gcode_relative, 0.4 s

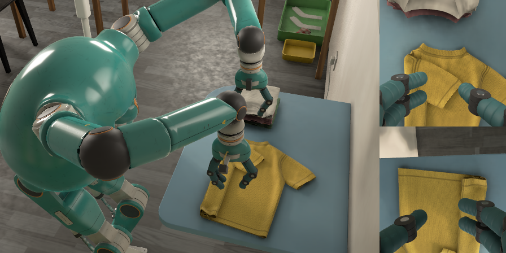R 498 -180 139, 8 0 -100, -100 0 -8, 34, tips 0 -26 145, 12 25 147, -12 25 147. L 500 105 142, 10 0 -100, 100 -1 10, 34, tips 0 26 146, 12 -25 147, -12 -25 147. Base. Camera 590 -920 976, -20 72 -66, 97 26 0

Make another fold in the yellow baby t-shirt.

T1 G91 G1 X0.0 Y0.0 Z0.0 A0.0 B0.0 C0.0 S33.7
T2 G91 G1 X0.0 Y0.0 Z0.0 A0.0 B0.0 C0.0 S33.9
M100 (base) 55.6 0.0 0.0
